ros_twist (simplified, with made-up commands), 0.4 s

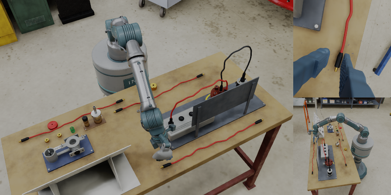R 755 -183 65, 23 14 -96, 96 -19 20, 26. Base. Camera 1316 -593 1212, -59 34 -73, 55 83 -6

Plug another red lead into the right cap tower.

twist: {linear: {x: 0.007, y: -0.010, z: -0.024}, angular: {x: 0.00, y: 0.00, z: 0.00}}
gripper: {position: 0.026}
cmd_vel: {linear: {x: 0.000, y: 0.000}, angular: {z: 0.000}}
